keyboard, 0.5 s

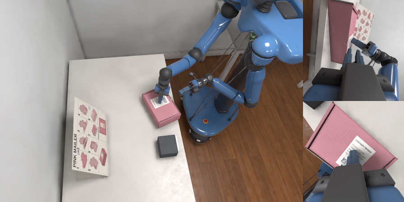R 128 1305 751, -8 94 -34, -97 0 23, 0. L 273 1286 811, -88 14 -45, -13 -99 -6, 14. Base. Camera 2180, 5 87 50, 100 -5 0

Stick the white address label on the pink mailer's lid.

R> d32 r7 w16
